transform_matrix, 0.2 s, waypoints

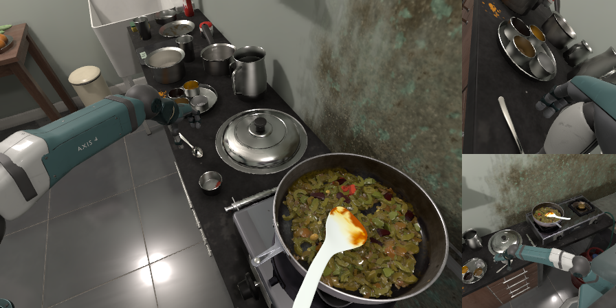R 94 746 43, 8 1 -100, -5 100 1, 77, tips 15 1 124, 21 93 125, 4 92 125. Camera 482 286 589, -32 58 -74, 92 38 -10
matrix: -0.996 -0.046 0.080 0.094 -0.045 0.999 0.011 0.746 -0.081 0.007 -0.997 0.043; gripper: 0.077; thumb: 0.015 0.001 0.124; index: 0.021 0.093 0.125; middle: 0.004 0.092 0.125

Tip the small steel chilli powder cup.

matrix: -0.980 -0.126 0.152 0.107 -0.122 0.992 0.036 0.729 -0.155 0.017 -0.988 0.058; gripper: 0.080; thumb: 0.015 -0.001 0.124; index: 0.021 0.095 0.125; middle: 0.004 0.094 0.125
